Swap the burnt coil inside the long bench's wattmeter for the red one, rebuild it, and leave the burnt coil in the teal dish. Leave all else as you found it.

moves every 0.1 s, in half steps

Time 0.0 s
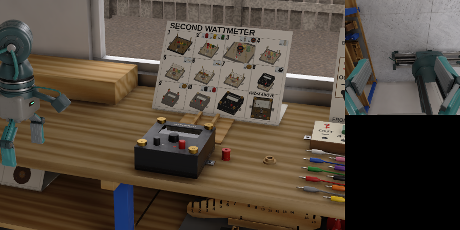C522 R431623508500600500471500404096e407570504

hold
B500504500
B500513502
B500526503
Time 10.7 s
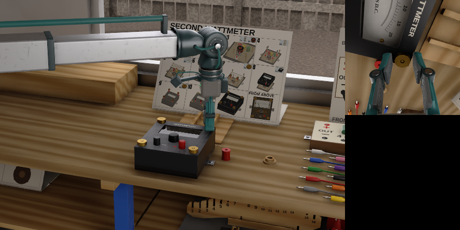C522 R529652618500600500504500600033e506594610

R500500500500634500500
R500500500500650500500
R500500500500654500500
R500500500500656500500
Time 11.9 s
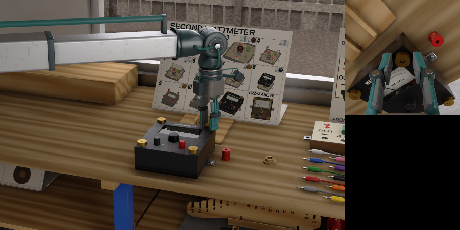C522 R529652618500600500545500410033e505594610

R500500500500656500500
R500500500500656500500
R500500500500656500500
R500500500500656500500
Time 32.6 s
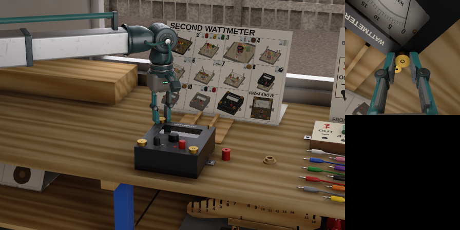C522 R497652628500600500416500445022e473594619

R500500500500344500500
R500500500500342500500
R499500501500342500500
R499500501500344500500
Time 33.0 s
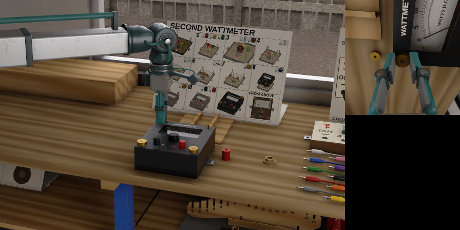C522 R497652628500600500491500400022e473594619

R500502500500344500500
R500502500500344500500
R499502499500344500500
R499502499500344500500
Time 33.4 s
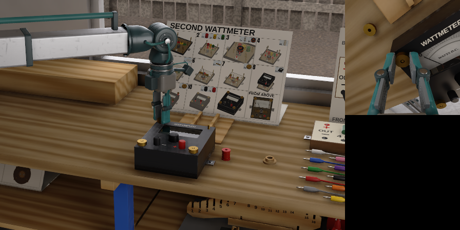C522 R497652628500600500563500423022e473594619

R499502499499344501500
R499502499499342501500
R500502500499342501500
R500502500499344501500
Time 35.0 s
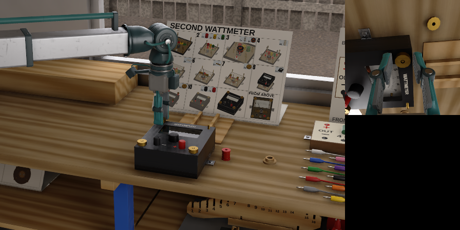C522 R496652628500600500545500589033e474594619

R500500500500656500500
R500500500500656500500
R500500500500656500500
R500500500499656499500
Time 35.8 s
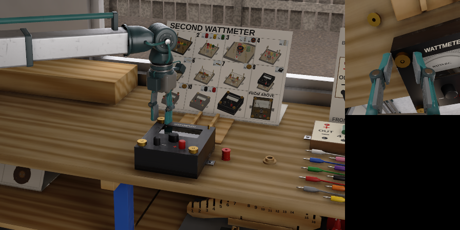C522 R496652628500600500578500437033e473594619

R500500500500656500500
R500500500500656500500
R500500500500658500500
R500500500500658500500
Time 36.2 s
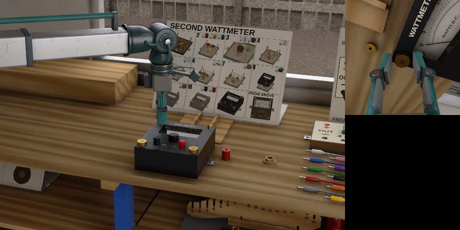C522 R496652628500600500499500400033e473594619

R500500500500656500500
R500500500500656500500
R500500500500656500500
R500500500500656500500
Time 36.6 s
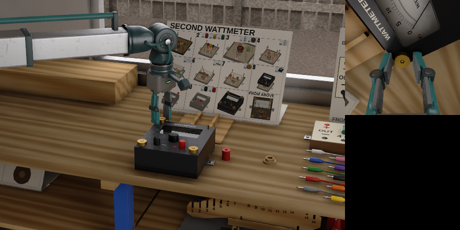C522 R496652628500600500421500439033e474594619

R500500500500656500500
R500500500499656499500
R500500500499656499500
R500500500500656500500
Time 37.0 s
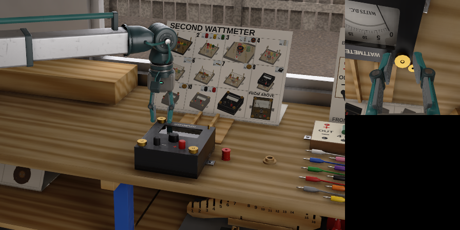C522 R496652628500600500403500523033e473594619

R500500500500656500500
R500500500500630500480
R500500500500582500500
R500500500500538500500
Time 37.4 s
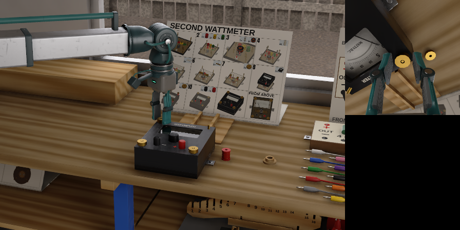C522 R496652628500600500438500579030e474594619

hold
hold
hold
hold
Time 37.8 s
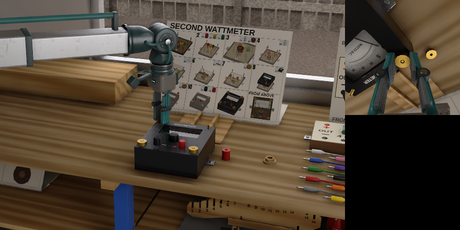C522 R496652628500600500441500580022e474594619

hold
hold
hold
R500500500500450500500
R500500500500400500500
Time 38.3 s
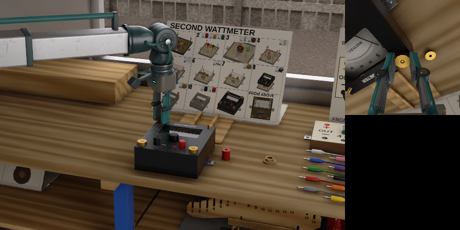C522 R496652628500600500431500572022e474594619

R500500500500360500500
R500500500500348500500
R500500500500344500500
R500500500500344500500
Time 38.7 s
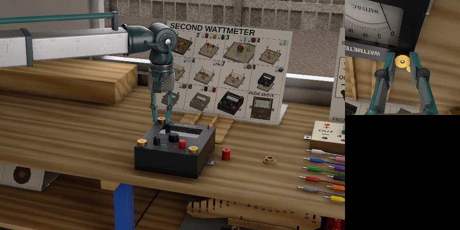C522 R496652628500600500400500495022e474594619

R500500500500344500500
R500500500500344500500
R500500500500344500500
R500500500500344500500
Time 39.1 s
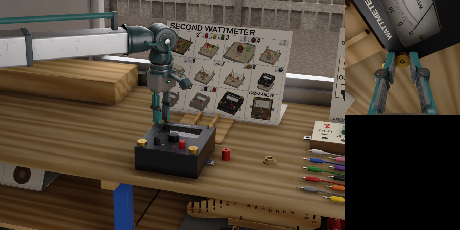C522 R496652628500600500442500419022e473594619

R500500500500344500500
R500500500500344500500
R500500500500342500500
R500500500499342501500
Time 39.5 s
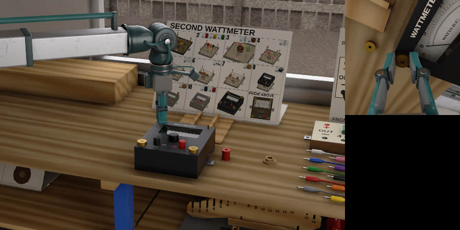C522 R496652628500600500527500404022e473594619

R500500500499342501500
R500500500499344501500
R500500500499344501500
R500500500500344500500
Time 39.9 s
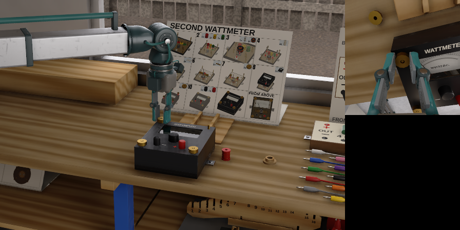C522 R496652628500600500592500461022e473594619

R500500500500344500500
R500500500500344500500
R500500500500344500500
R500500500499344501500
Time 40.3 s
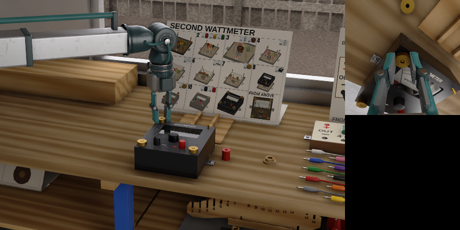C522 R496652628500600500588500548022e473594619

R500502500499342501500
R500502500499342501500
R500502500499344501500
R500502500499352501511
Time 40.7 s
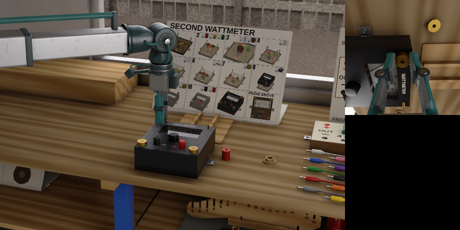C522 R496652628500600500518500598022e473594619

R500502500500390500500
R500500500500442500500
R500498500500522500500
R500498500500588500500
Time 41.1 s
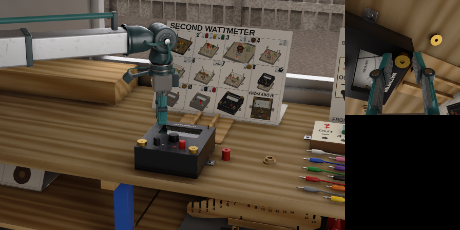C522 R496652628500600500492500600033e473594619

R500500500500632500500
R500500500500650500500
R500500500500656500500
R500500500500656500500
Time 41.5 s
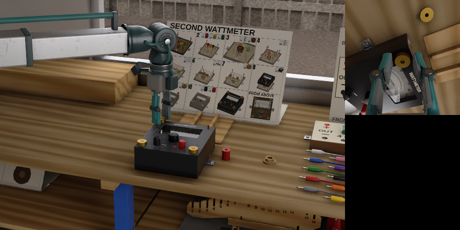C522 R496652628500600500569500572033e473594619

R500500500500656500500
R500500500500656500500
R500500500500656500500
R500500500500656500500
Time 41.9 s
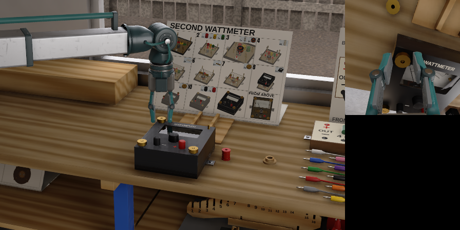C522 R496652628500600500600500502033e473594619

R500500500500656500500
R500500500500656500500
R500500500500656500500
R500500500500658500500
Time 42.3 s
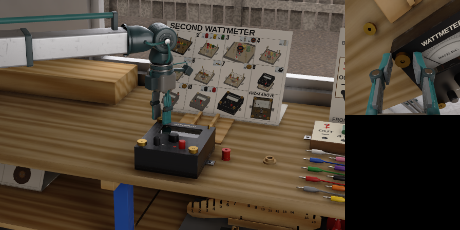C522 R496652628500600500555500417033e473594619

R500500500500658500500
R500500500500656500500
R500500500500656500500
R500500500500656500500
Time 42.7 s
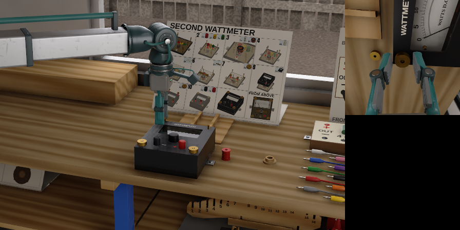C522 R496652628500600500469500405033e473594619

R500500500500656500500
R500500500500648500480
R500500500500610500500
R500500500500558500500
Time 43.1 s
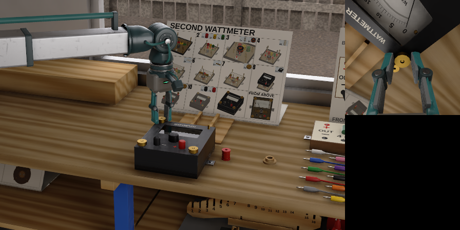C522 R496652628500600500412500453024e473594619

R500500500500478500500
R500500500500412500500
R500500500500368500500
R500500500500350500500
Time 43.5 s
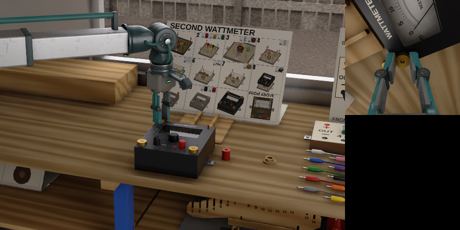C522 R496652628500600500442500419022e473594619

R500500500500344500500
R500500500500344500500
R500500500500344500500
R500502500500344500500
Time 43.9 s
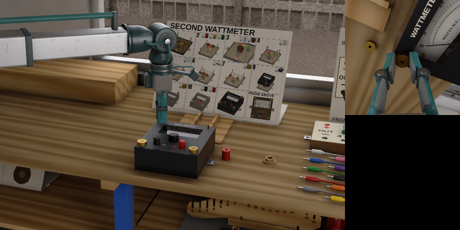C522 R496652628500600500527500404022e473594619

R500502500500344500500
R500502500500344500500
R500502500500344500500
R500502500500342500500
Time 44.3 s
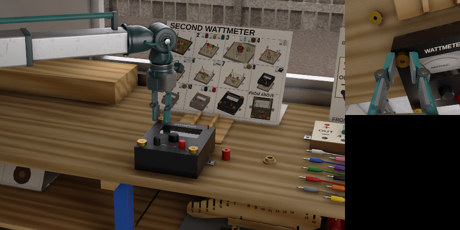C522 R496651628500600500592500461022e473594619

R500502500499342501500
R500502500499342501500
R500502500500344500500
R500502500500344500500
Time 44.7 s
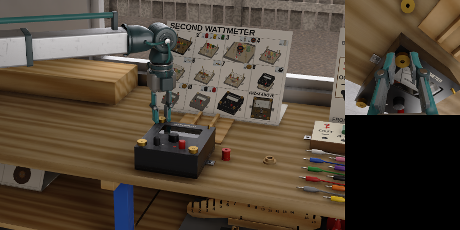C522 R496651628500600500593500538022e473594619

R500502500500344500500
R500502500500344500500
R500502500500344500500
R500502500500350500511
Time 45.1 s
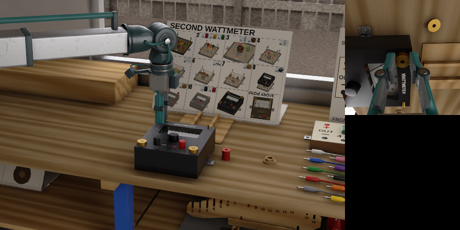C522 R496651628500600500518500598022e473594619

R500502500500388500500
R500502500499434501500
hold
R500500500500492500500
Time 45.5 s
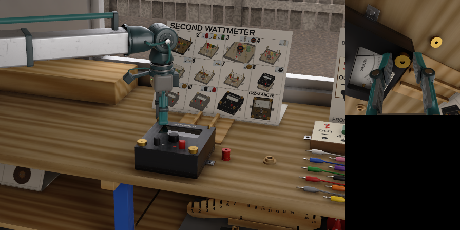C522 R496652628500600499478500598033e474594619

hold
hold
R500500500500500500500
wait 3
R500500500500550500500
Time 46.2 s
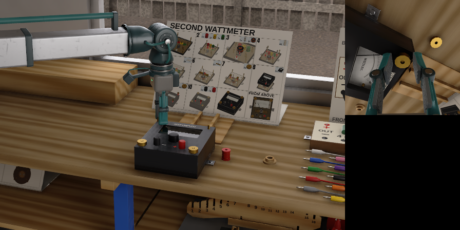C522 R496652628500600500478500598033e473594619

R500500500500600500500
R500500500500640500500
R500500500500652500500
R500500500500654500500
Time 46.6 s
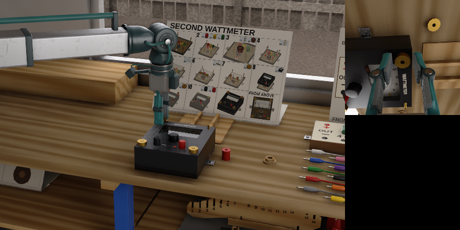C522 R496652628500600500542500591033e474594619

R500500500500656500500
R500500500500656500500
R500500500500656500500
R500500500500656500500
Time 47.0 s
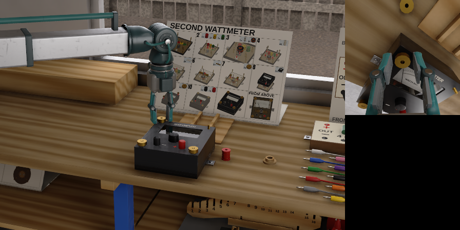C522 R496652628500600500597500524033e473594619

R500500500500656500500
R500500500500656500500
R500500500500656500500
R500500500500656500500
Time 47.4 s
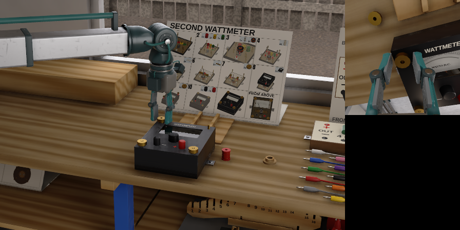C522 R496652628500600500580500440033e473594619

R500500500500658500500
R500500500500658500500
R500500500500656500500
R500500500500656500500
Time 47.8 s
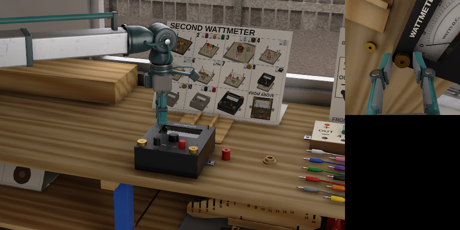C522 R496652628500600500502500400033e473594619

R500500500500656500500
R500500500500656500500
R500500500500648500480
R500500500500610500500
